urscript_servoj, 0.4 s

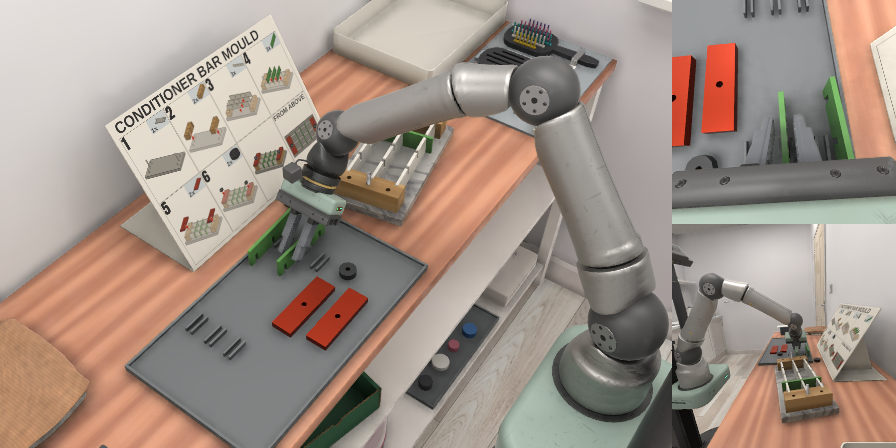R joints 20 35 30 95 27 54 -101, 582 157 43, 0 62 -78, 100 0 0, 20. Torso joints 366. Camera -25 836 1062, 41 -55 -72, -80 -60 0
servoj([0.3422, 0.6027, 0.5226, 1.6600, 0.4779, 0.9339, -1.7665])
rq_move(208)
set_torso([0.366])

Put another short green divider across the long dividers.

rq_move(255)
